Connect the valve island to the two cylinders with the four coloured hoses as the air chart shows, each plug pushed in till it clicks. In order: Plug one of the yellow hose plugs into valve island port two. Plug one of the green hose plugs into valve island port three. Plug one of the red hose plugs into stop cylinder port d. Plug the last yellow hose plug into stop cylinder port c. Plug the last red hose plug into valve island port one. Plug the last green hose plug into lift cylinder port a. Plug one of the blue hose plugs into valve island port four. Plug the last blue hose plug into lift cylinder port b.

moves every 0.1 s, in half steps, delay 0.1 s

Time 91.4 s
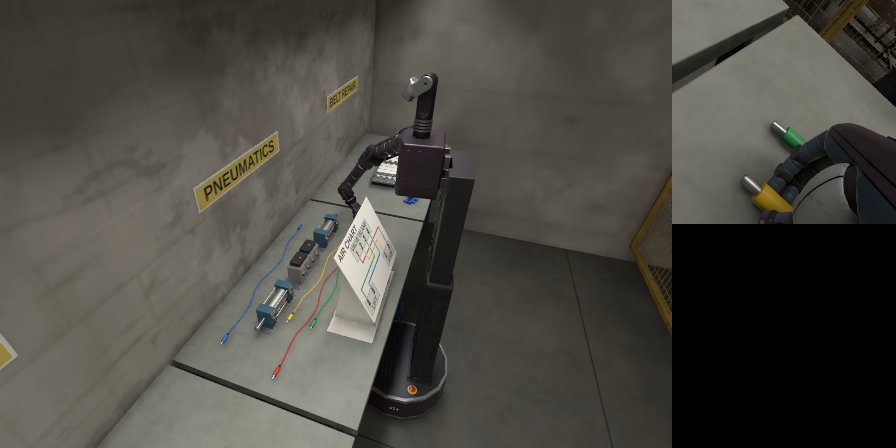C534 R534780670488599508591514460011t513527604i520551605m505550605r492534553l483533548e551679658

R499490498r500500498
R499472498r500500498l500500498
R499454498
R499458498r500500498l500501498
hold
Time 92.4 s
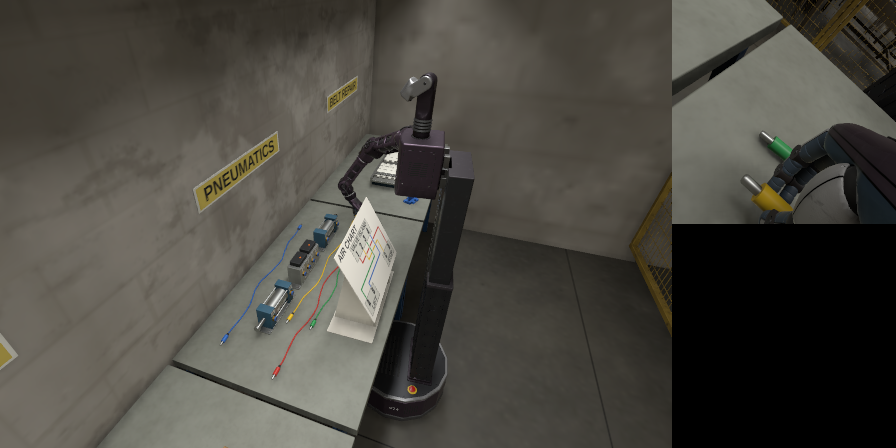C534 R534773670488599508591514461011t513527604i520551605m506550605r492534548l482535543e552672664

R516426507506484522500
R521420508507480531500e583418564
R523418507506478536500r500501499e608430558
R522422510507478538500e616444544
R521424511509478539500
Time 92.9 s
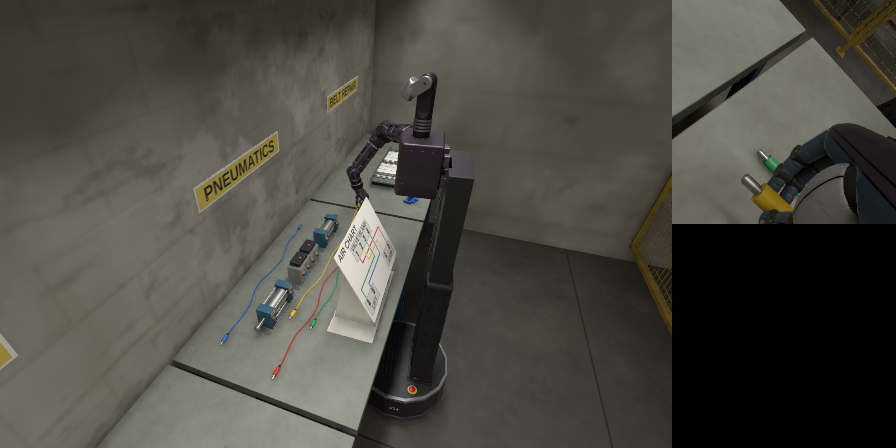C534 R537756673466594510590535475011t513527604i520551605m506550605r491535547l482535543e566656676

R519426512509480539500
R520428509511480538500
R520426509511480538500
R520424509513480537500
R519422512514480538500
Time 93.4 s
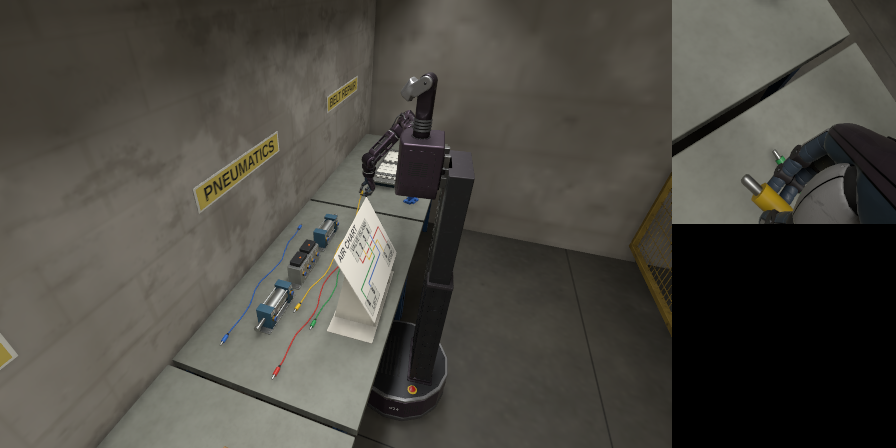C534 R541738676438578509578563493011t512527604i520551605m506551605r492535547l482535543e593645681

R519420512514480538500
R519416512516480537500
R519410512517480536500e614472457
R519404512519480535500
R517394513518480534500
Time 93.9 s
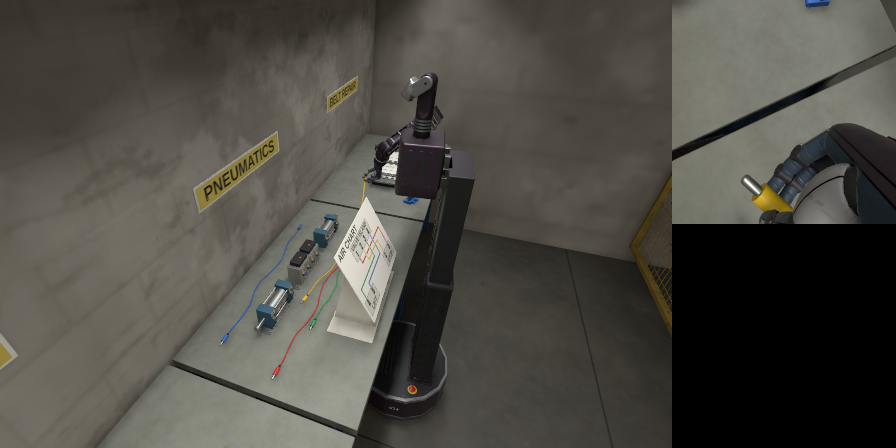C534 R545718679417555506556582514011t512527604i520551605m506551605r492535547l482535543e619637675

R517386513521480531500
R513378511523478526500t501514495i499494498m499491495r500501500
R511376510525478522500
R507374508524478516500
R504374507523480512500e538436447
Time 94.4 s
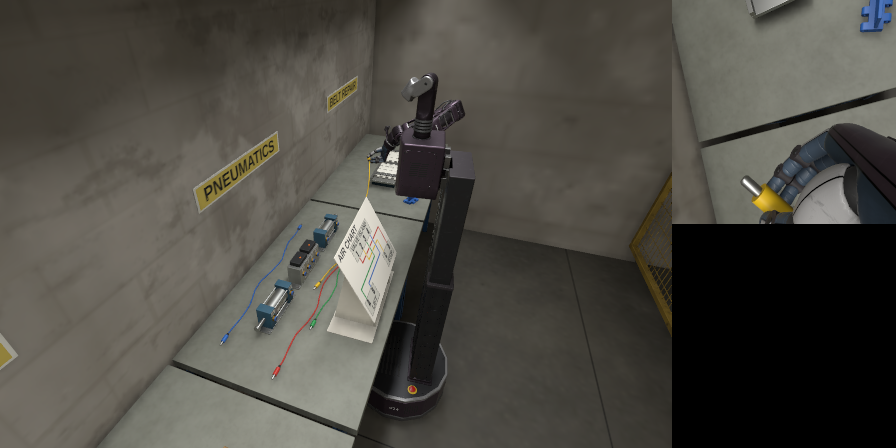C534 R549690682407536499533587537011t512527604i520551605m505550605r492536547l482535543e638627661

R503372505525480506500e532444448
R502370503526480505500e527452448
R499372503527480502500e519456454
R497372502526480501500e516466460
R494372501527480498500e514496477
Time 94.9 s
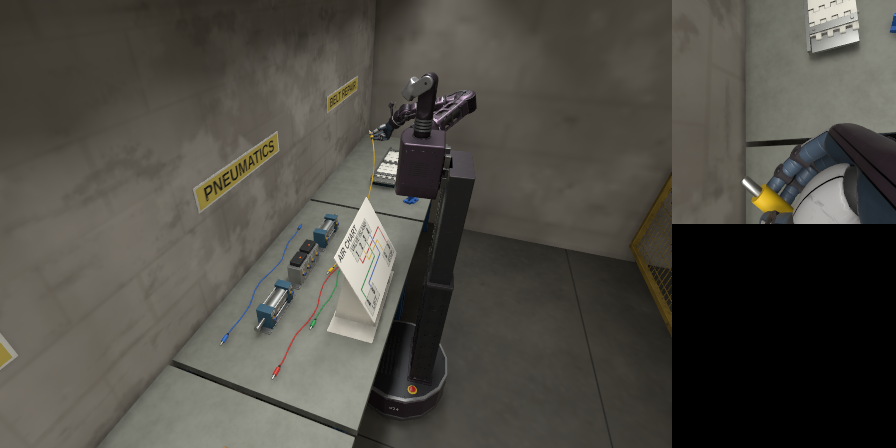C534 R550660683406534492523578559011t512527604i520551605m505550605r492536547l482535543e646613648

R493370500528480497500e513532499
R493368500528480497500e504550521
R490370499530482496500e492530529
R487370498531482497500
R486372497534484498500
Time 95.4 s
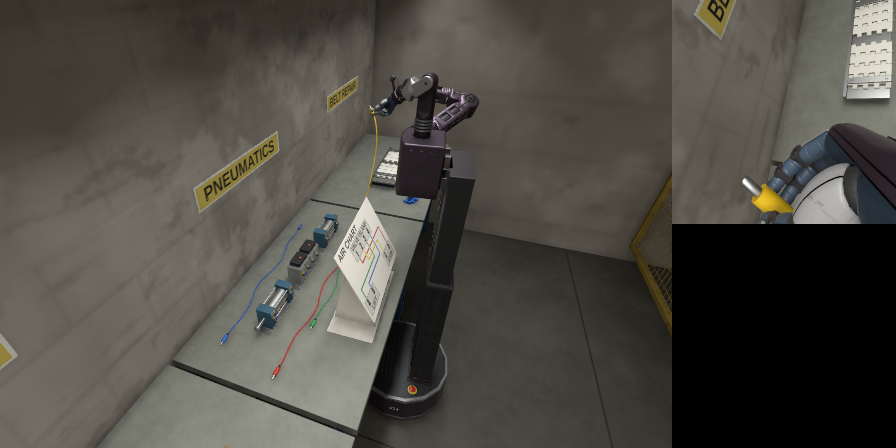C534 R549630683409540486515561578011t512527604i520551605m505550605r492536547l482535543e647617648

R484370493535484500500
R484370493536486502500
R482372494538486505500
R483372499541488506500
R483374499542488507500
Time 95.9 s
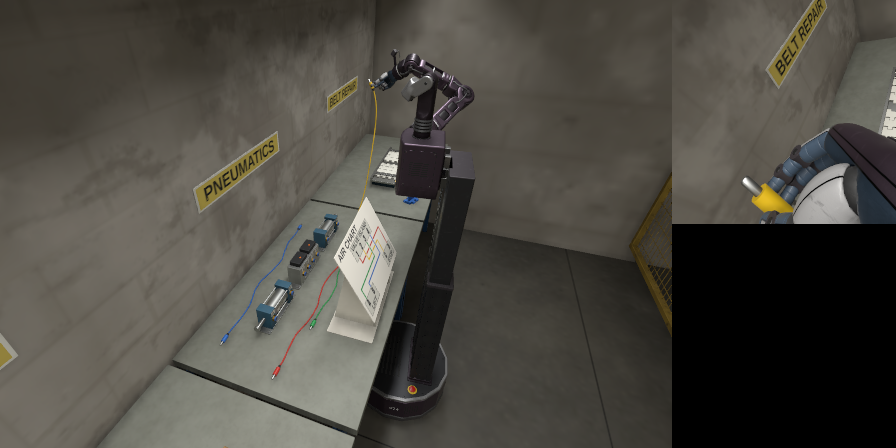C534 R547600682411544487504535593011t512527604i520551605m505550605r492536547l482535543e641609651

R483378499542490507500
R484384500543490509500e476464498
R487390506541490510500e477468497
R495410510536490509500t503515495m500492496
R501432513527494507500
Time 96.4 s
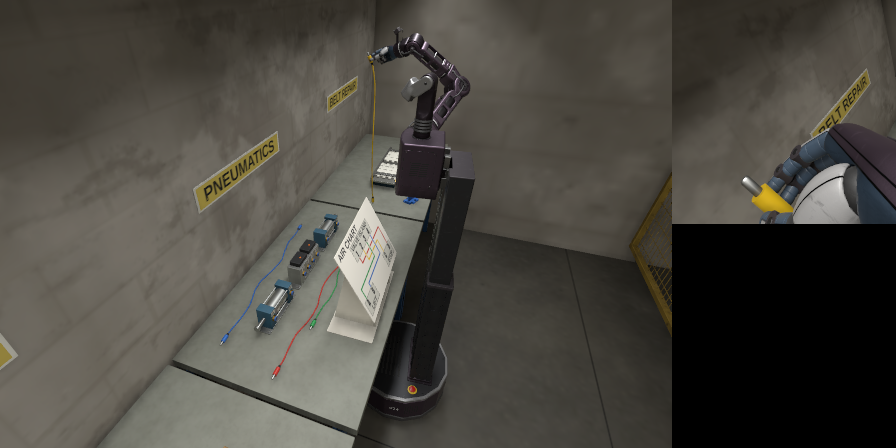C534 R544572683410543494495503600011t512527604i520551605m505550605r492536547l482535543e635600651

R502464511516498504500
R498484504
hold
R495500496501500502500
hold
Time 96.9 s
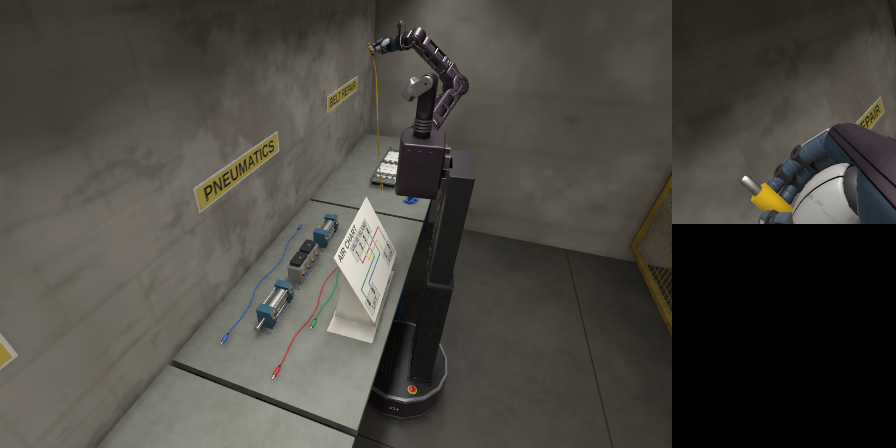C534 R545566685409541497493493599011t513527604i520551605m506550605r492536547l482535543e633598652

hold
hold
hold
hold
R493500497
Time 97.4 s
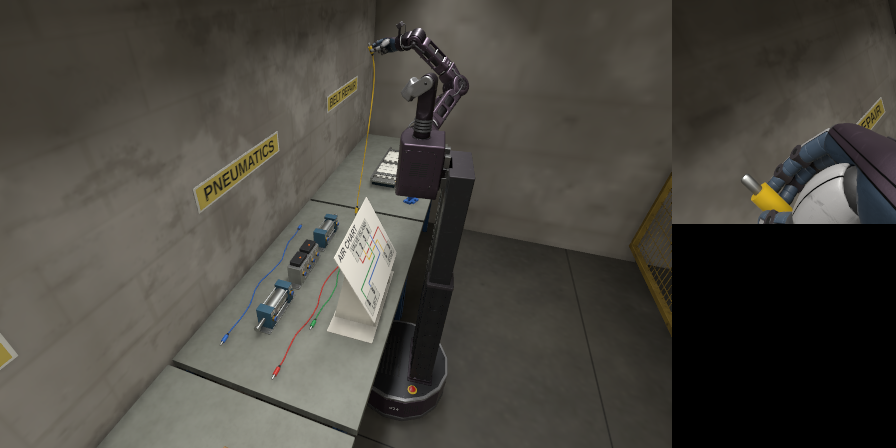C534 R545566685409541497493492599011t513527604i520551605m506550605r492536547l482535543e633598652

hold
R493500497t500515495m499492497
hold
hold
hold
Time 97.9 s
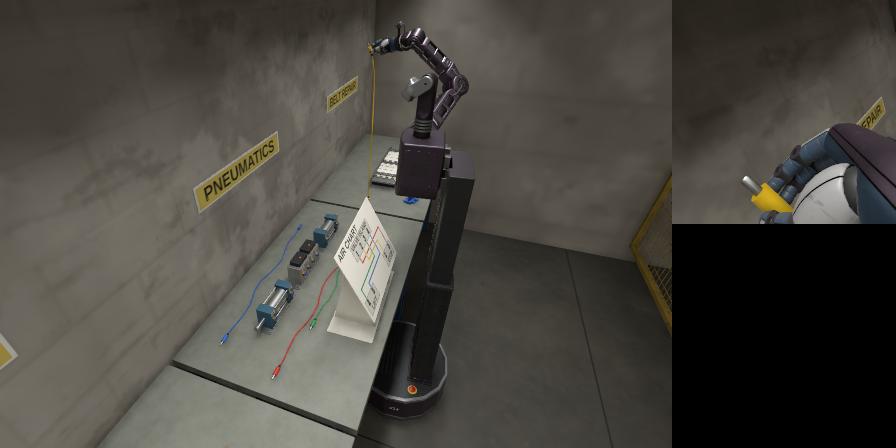C534 R544566685409541497493492599011t512527604i520551605m506550605r492536547l482535543e633598652

B500503498
B502513491
B506528479
B510543468
B512552461
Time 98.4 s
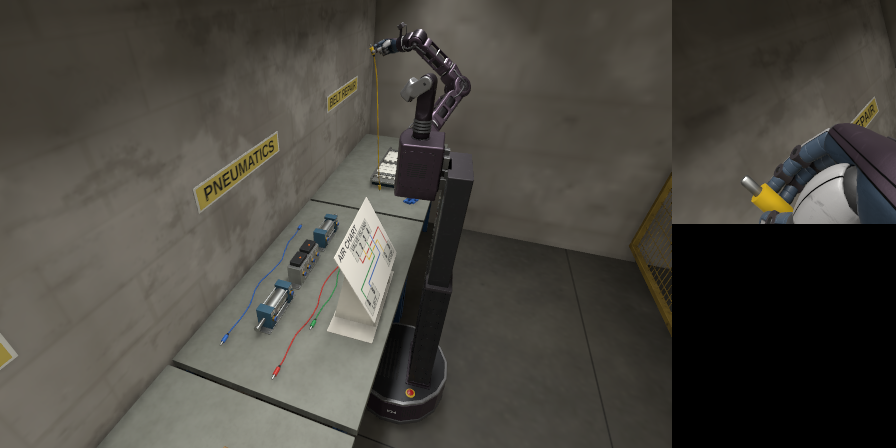C534 R547567682409541500497493600011t512527604i520551605m506550605r492536547l482535543e633598646

B512555459
B512551462
B510543469
B506527480
B502511491
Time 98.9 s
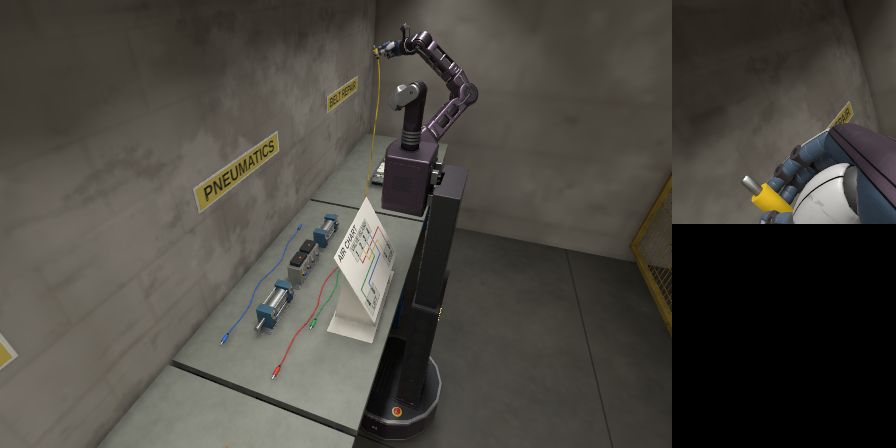C534 R548565661410541512509492599011t512527604i520551605m506550605r492536547l482535543e631598617

hold
hold
hold
Rt502514496
hold
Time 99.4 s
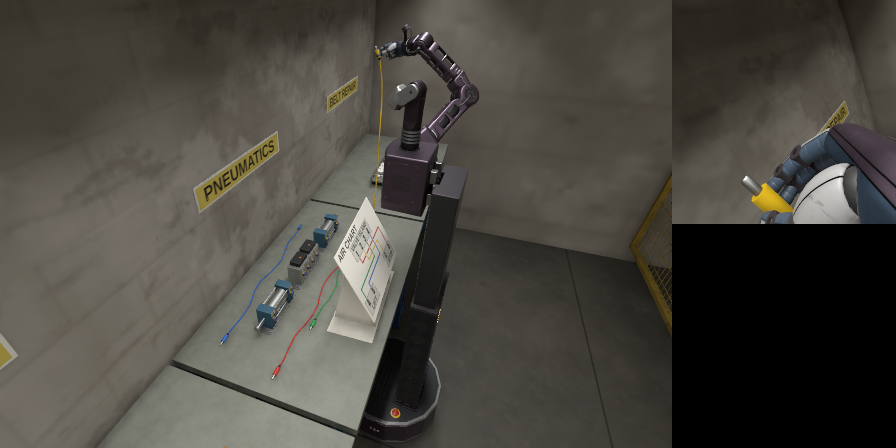C534 R550566663409541512510493599011t512527604i520551605m506550605r492536547l482535543e631598614

hold
hold
hold
hold
hold
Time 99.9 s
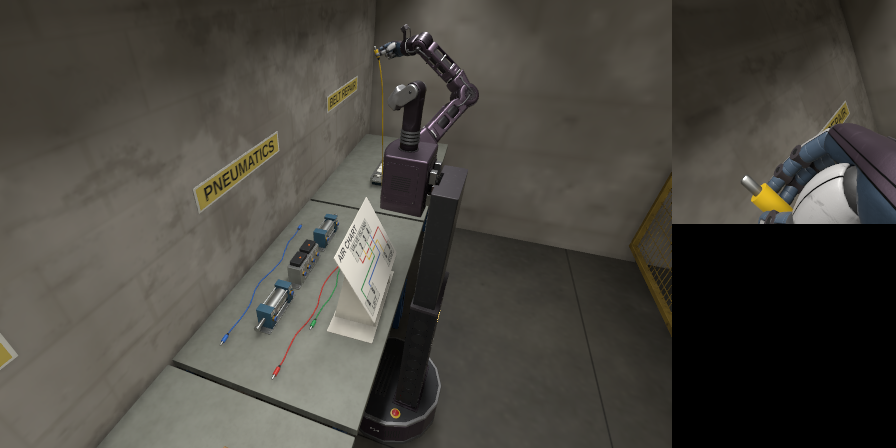C534 R550566662410541513510492599011t513527605i520551605m506550605r492536547l482535543e631598614

R493498492
hold
hold
hold
hold
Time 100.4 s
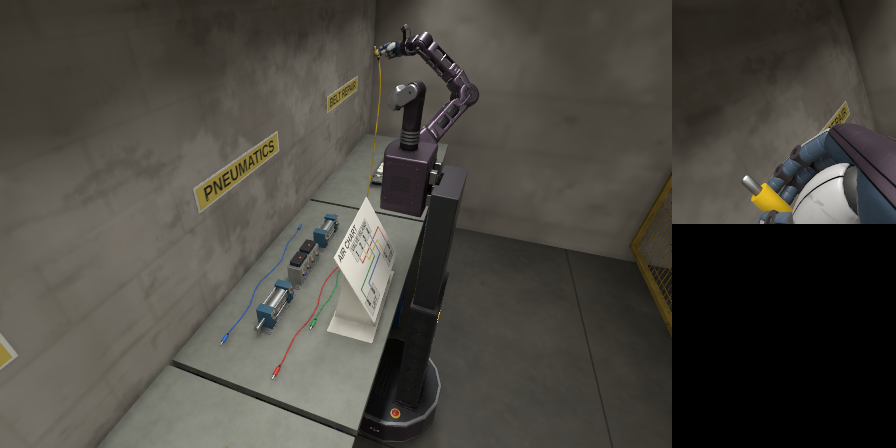C534 R549566662410541513510492599011t513527605i520551605m506550605r492536547l482535543e631598614

hold
hold
hold
hold
hold
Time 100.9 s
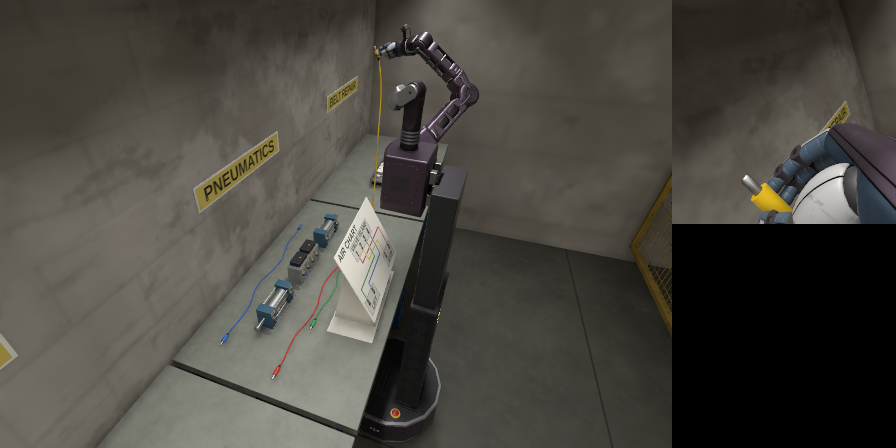C534 R549566662410541513510492599011t513527605i520551605m506550605r492536547l482535543e631598614

hold
hold
hold
hold
hold
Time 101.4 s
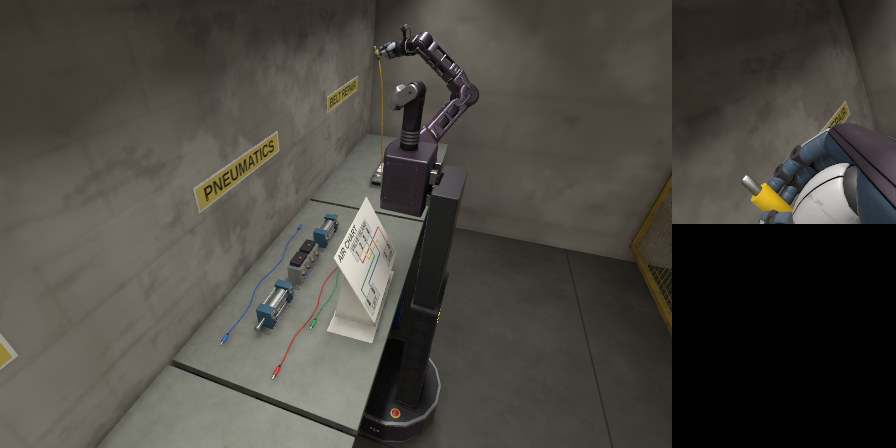C534 R549566662410541513510492599011t513527605i520551605m506550605r492536547l482535543e631598614

hold
hold
hold
hold
hold
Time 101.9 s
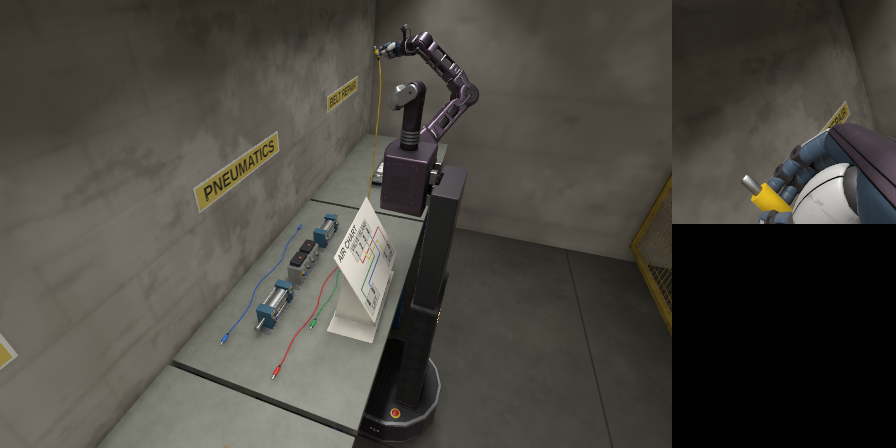C534 R549566662410541513510492599011t513527605i520551605m506550605r492536547l482535543e631598614

hold
hold
hold
hold
hold
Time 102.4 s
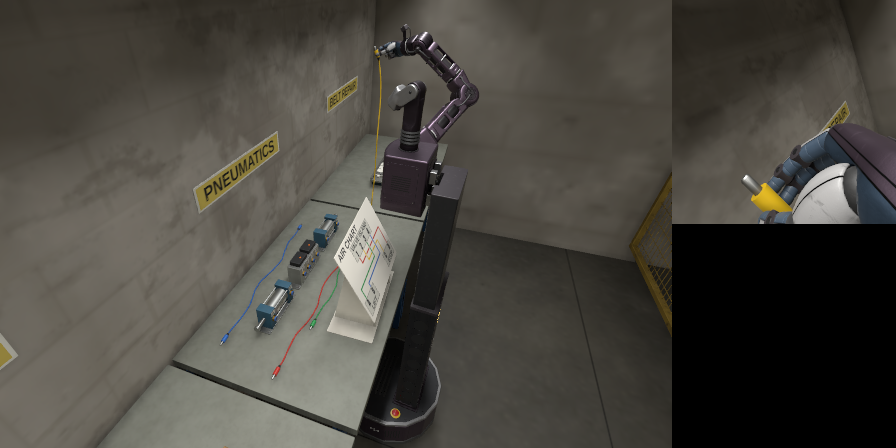C534 R549566662410541513510492599011t513527605i520551605m506550605r492536547l482535543e631598614

hold
hold
hold
R515498511503498500500
R535500525
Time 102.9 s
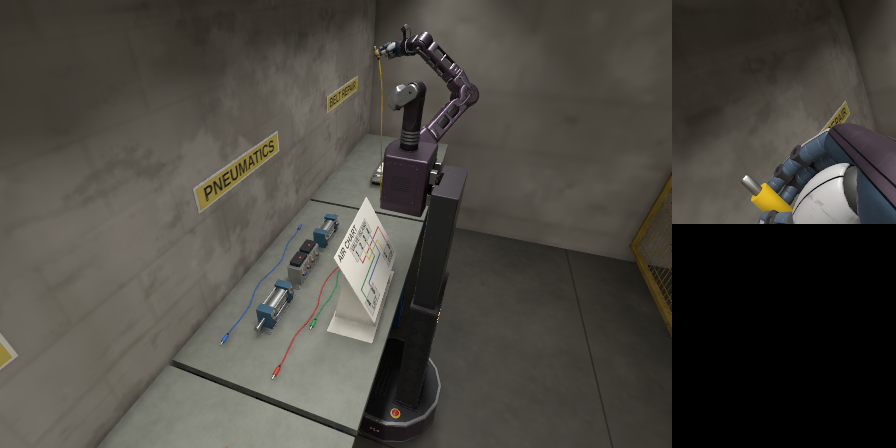C534 R549566662410541513510492599011t513527605i520551605m506550605r492536547l482535543e631598614

R560524532497498503500
R575554530491498505500t500515495
R580580518487498506500
R575588506488498505500
R561578494493498504500
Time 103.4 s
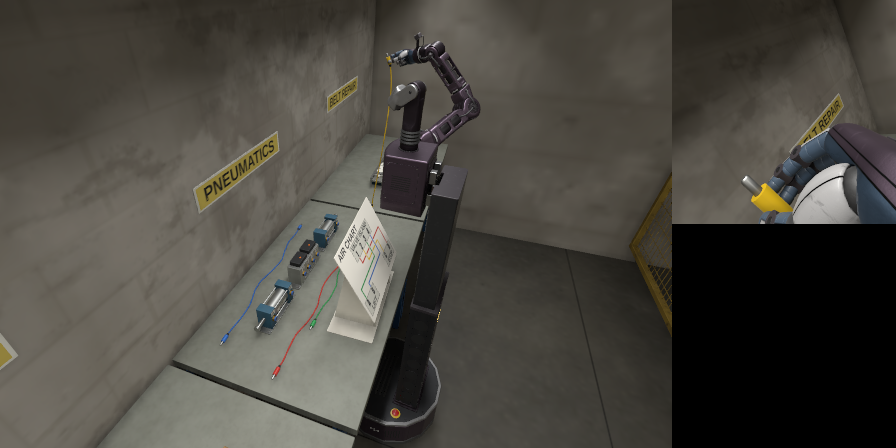C534 R565576668408538509509497600011t512527605i520551605m506550605r492536547l482535543e637612617

R543562489496496501500
R523536490497498500500
hold
hold
hold
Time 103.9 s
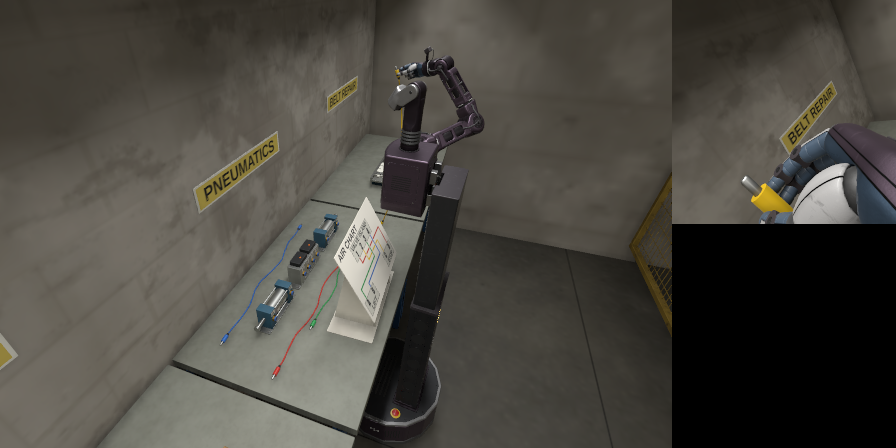C534 R574587667407536507507500600011t512527605i520551605m506550605r492536547l482535543e643627614

hold
hold
hold
hold
R496496498
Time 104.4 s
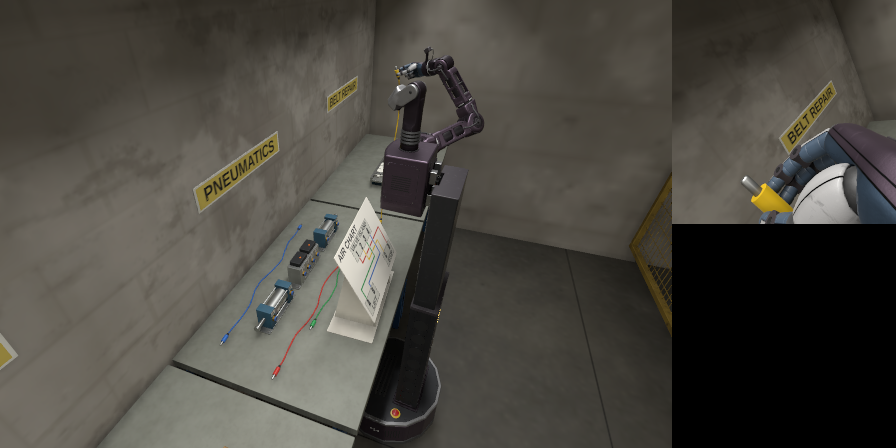C534 R574587667407536507507500600011t512527605i520551605m506550605r492536547l482535543e643626614

hold
hold
hold
hold
R490522485
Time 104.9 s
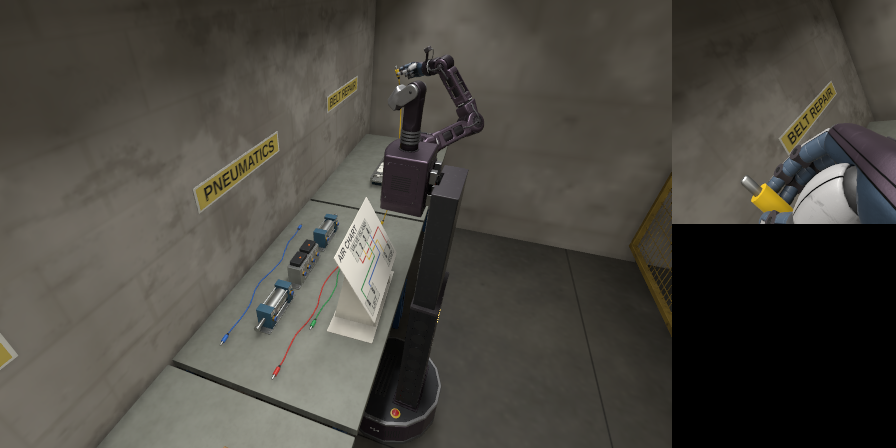C534 R574586667407536507507500600011t512527605i520551605m506550605r492536547l482535543e643626614

R483546472497498500500t502514495m499491495
R476576457493496498500
R472596453488492495500
R471608451482488495500
R468614454479486494500
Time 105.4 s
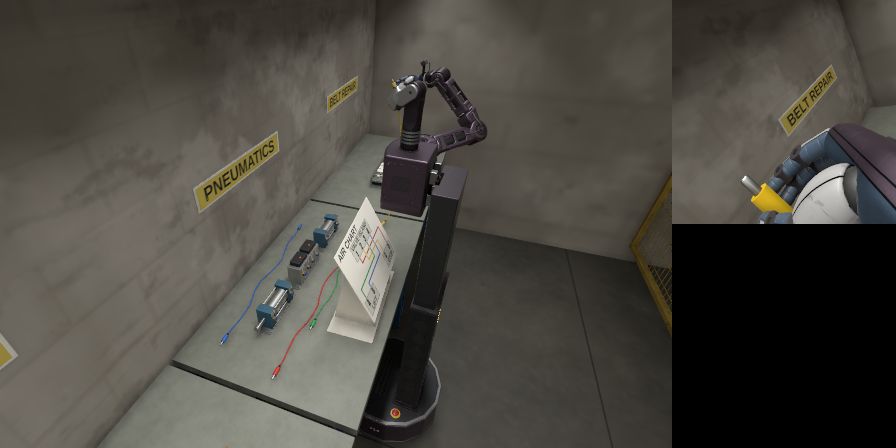C534 R570601660407538502504505600011t513526604i520550605m505549604r492536547l482535543e646633610

R469614458476482494500
R467616460473480494500
R467614462471476494500
R464616462469474492500
R461612462470472489500t501515496m500492497
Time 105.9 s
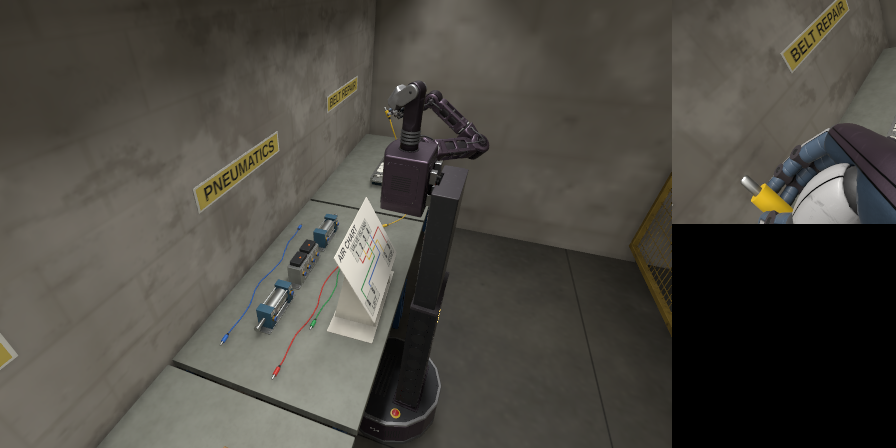C534 R563628650410539480489526596011t513526604i520550605m505549604r492536547l482535543e649646604

R456612462471470488500
R452608460473468487500
R445606458474466486500
R441600456477466483500
R435598453479466482500
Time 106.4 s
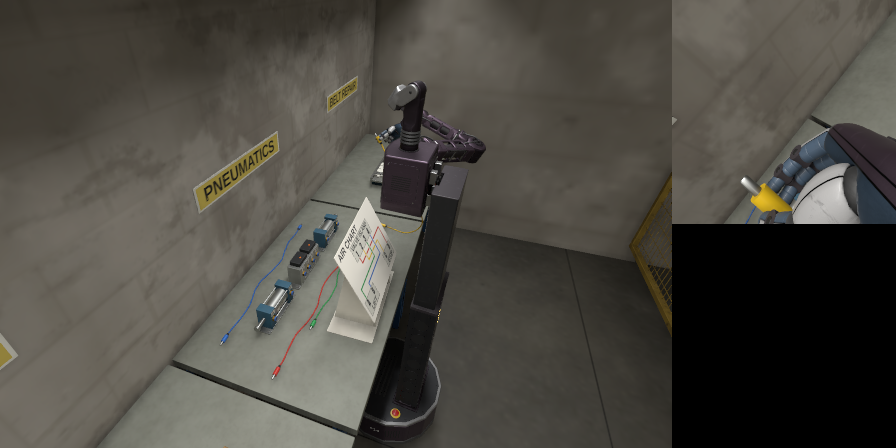C534 R553654640423538449470548582011t513527605i520550605m506550605r492536547l482535543e647651606

R430592450483466480500e463488570
R424590444484466479500e448486583
R419584441487468476500
R418580439490472474500
R416572435496474471500
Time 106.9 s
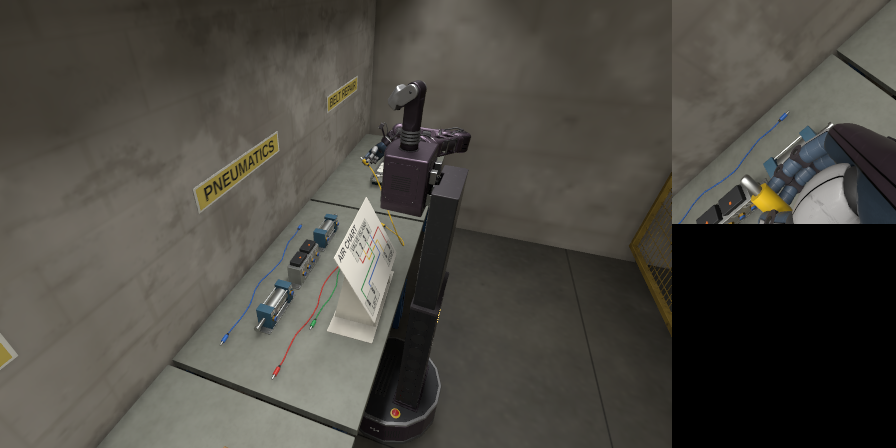C534 R537675627446540426459564564011t513527605i520550605m506550605r492536547l482535543e637648623

R415568431499478469500
R413564425502482466500
R414560423505488463500
R416558419510494462500
R421558415514500461500
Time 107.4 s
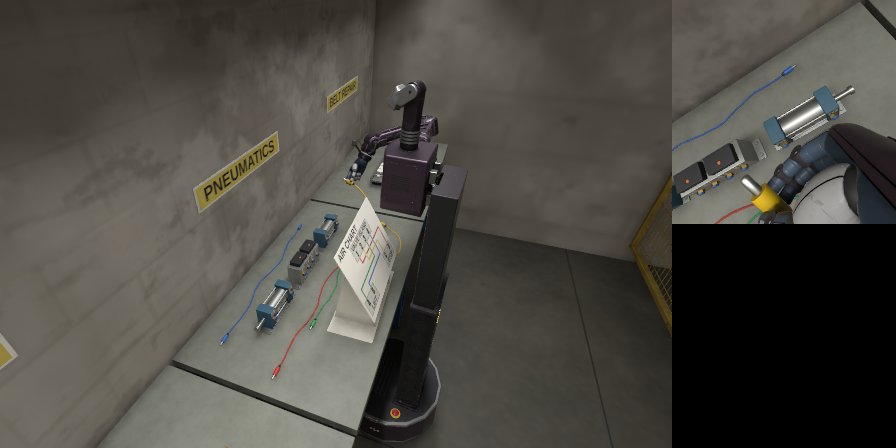C534 R518691610470550419467575558011t513527605i520550605m506550605r492536547l482535543e608640646

R425562411517504461500e296490525
R432564410521508463500e295496499
R439570412523512466500e298506472
R448576413526514469500
R458582412524516473500
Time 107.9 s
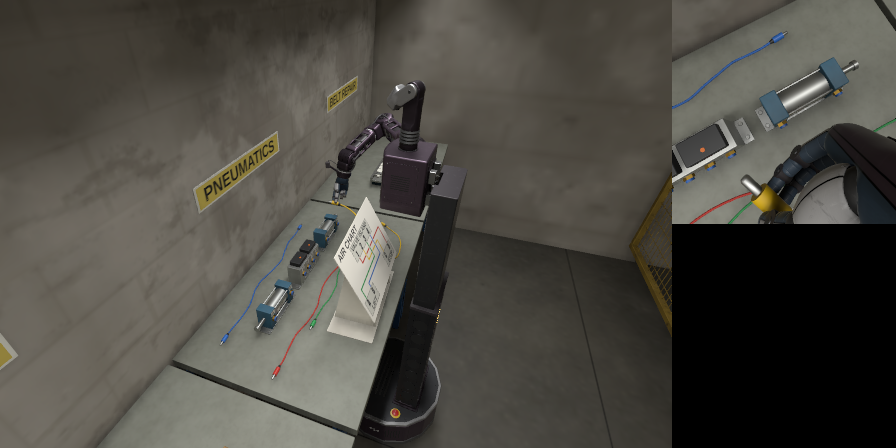C534 R502707591485568429493571570011t513527605i520550605m506550605r492536547l482535543e561639651

R466588416526516478500
R474594419527516482500e369556408
R477598422528516486500e377544395
R482600425528516489500e395548390
R484602427527516492500e413556382
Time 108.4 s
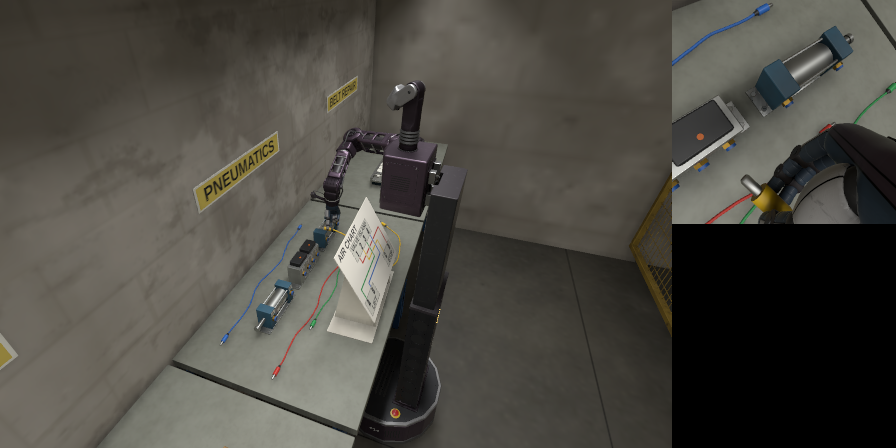C534 R495730573489584446513555582011t513527605i520550605m506550605r492536547l482535543e526649632

R488604431526516493500e436570381
R490608434526516496500e453578379
R491610438524514495500
R490608443523514496500e496596386
R490594455516510497500t500515495i500495498m498491495e519596412
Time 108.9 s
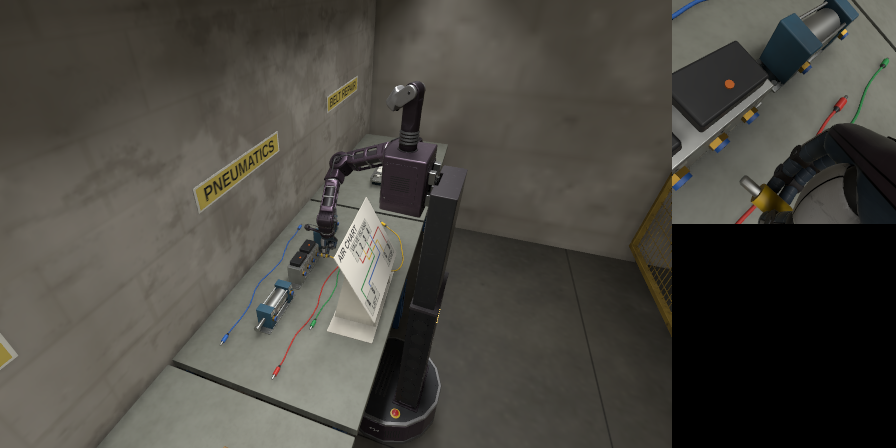C534 R491755559489593466527536589011t513527605i520550605m506550605r492536547l482535543e511666604

R493574471510508499500e531584441
R498544489504504499500e525552470
Re512524489
Rt502515495i499496499m501492497
hold
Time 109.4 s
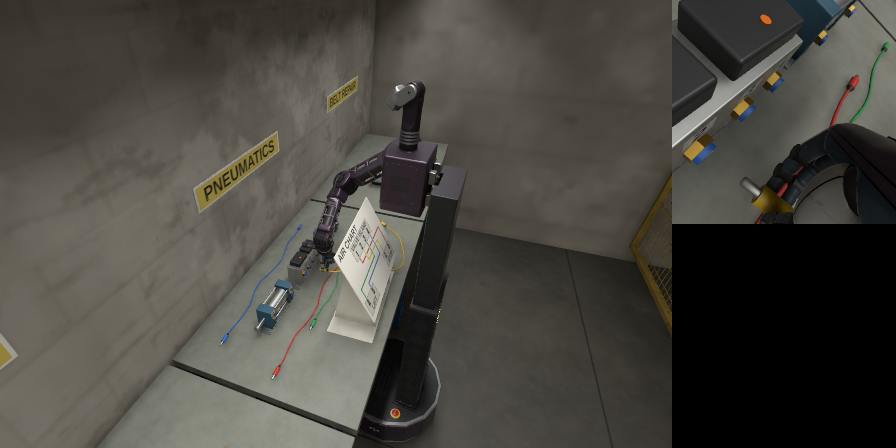C534 R490768554489595472532530590011t512527605i520550605m504550604r492536547l482535543e515681591

R500500500501500502500
hold
Ri499495498m499490495
R500500497
R487500498500504503500e503506495
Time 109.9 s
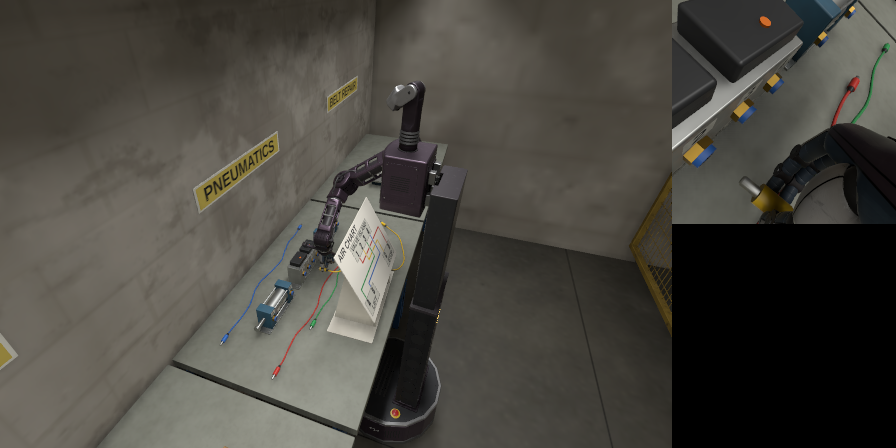C534 R490768554489596473531530590011t512527605i520551605m506550605r492536547l482535543e515681591

R473498497502508506500e506514489
R466498501502508506500e508514488
R469498504e505512490
R477500507e506508495
R484500506e506508498
